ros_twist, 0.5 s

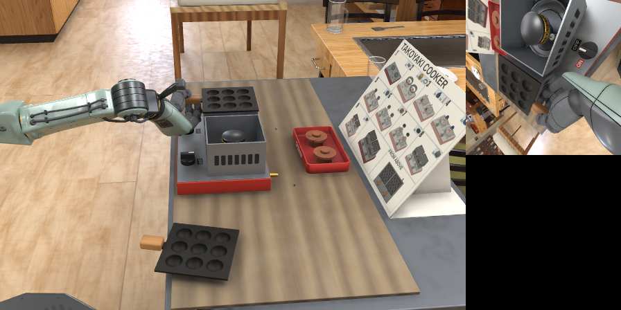R 571 -18 146, 67 74 2, 23 -18 -95, 14, tips 18 40 148, 32 77 150, 8 70 148, -14 52 68. Camera 95 -1100 719, 41 74 -53, 87 -49 0

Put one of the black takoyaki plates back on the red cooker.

twist: {linear: {x: -0.002, y: -0.003, z: -0.002}, angular: {x: 0.01, y: 0.01, z: 0.00}}
gripper: {position: 0.020}
thumb: {thumb_x: 0.004, thumb_y: -0.061, thumb_z: 0.022}
index: {index_x: 0.006, index_y: 0.045, index_z: 0.014}
middle: {middle_x: 0.001, middle_y: 0.027, middle_z: 0.010}
ring: {ring_x: 0.000, ring_y: 0.000, ring_z: 0.000}
